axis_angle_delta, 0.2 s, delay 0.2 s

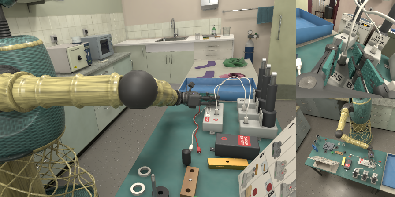R 955 40 84, 99 2 -16, 2 -100 0, 25. Camera 572 -953 519, 4 93 -36, 99 -8 -9

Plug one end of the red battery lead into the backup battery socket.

position: -5.7 -2.7 2.0; rotation: -0.01 0.96 0.28 9.7
